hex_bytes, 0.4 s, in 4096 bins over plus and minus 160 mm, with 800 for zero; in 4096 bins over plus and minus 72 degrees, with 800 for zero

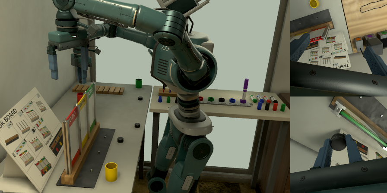R -287 472 1367, 0 100 1, 68 1 -73, 28. L -218 273 877, 0 100 0, -56 0 -83, 110. Base. Camera 763, 1 37 93, 100 -3 0

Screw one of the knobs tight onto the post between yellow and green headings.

5CDC4C72E7FF7FE6CCFFF800800800800800800000800800800
